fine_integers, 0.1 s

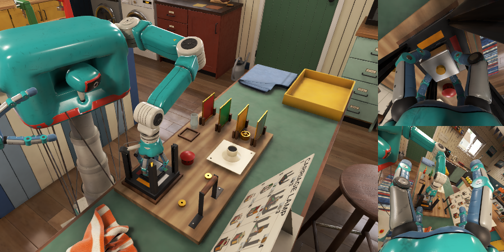R 417 -215 1273, -4 100 -7, 96 2 -26, 126, tips 0 -73 123, 72 0 123, 0 72 123, -72 0 123. L 443 60 954, -2 -2 -100, -87 -50 3, 55, tips 0 34 123, 35 0 123, 0 -35 123, -34 0 123. Camera 1014 -299 1628, -59 54 -60, 67 74 2
41652,-21491,127321,-13537,-10791,-9543,12610,0,-7256,12322,7236,0,12329,0,7236,12329,-7236,0,12328,44260,5961,95391,26982,-15607,-178,5535,0,3395,12279,3465,0,12270,0,-3480,12268,-3415,0,12271

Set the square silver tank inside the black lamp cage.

41636,-21514,127327,-13538,-10792,-9556,12610,0,-7253,12323,7235,0,12329,0,7235,12329,-7235,0,12329,44274,5896,94751,26970,-15672,-171,4061,0,1924,11814,1478,0,11629,0,-1486,11627,-1427,0,11622
